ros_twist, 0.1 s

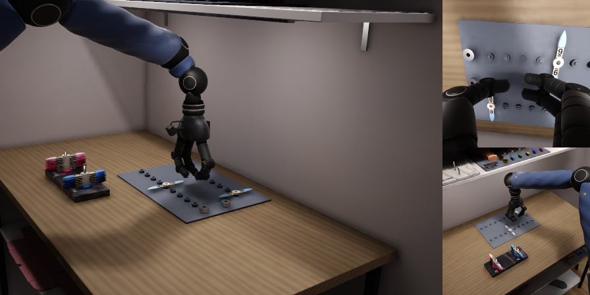R 624 -881 59, -5 -5 -100, 61 79 -7, 21, tips 0 -23 159, 15 21 160, -15 21 160. Base. Camera -592 -1293 534, 92 26 -29, 28 -96 3

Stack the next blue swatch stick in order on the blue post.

twist: {linear: {x: 0.061, y: -0.233, z: -0.047}, angular: {x: 0.00, y: 0.00, z: 0.00}}
gripper: {position: 0.021}
thumb: {thumb_x: 0.000, thumb_y: 0.000, thumb_z: 0.000}
index: {index_x: 0.000, index_y: 0.000, index_z: 0.000}
middle: {middle_x: 0.000, middle_y: 0.000, middle_z: 0.000}
cmd_vel: {linear: {x: 0.000, y: 0.000}, angular: {z: 0.00}}
